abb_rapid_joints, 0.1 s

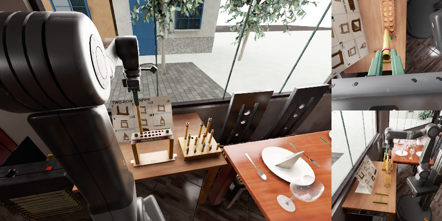R joints 19 12 77 0 90 -88, 421 -193 448, 0 0 -100, -94 35 0, 15. Torso joints 428. Base. Camera -94 -45 766, 70 -41 -59, -51 -86 0
MoveAbsJ [19.0,12.3,77.3,0.0,90.4,-88.3], vmax, fine, tool0;
g_MoveTo 15.4;
Set_torso [428.4];
Set_base [0.0,0.0,0.0];

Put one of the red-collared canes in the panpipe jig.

MoveAbsJ [19.0,12.5,79.1,0.0,88.4,-88.3], vmax, fine, tool0;
g_MoveTo 9.5;
Set_base [0.0,-0.1,0.0];
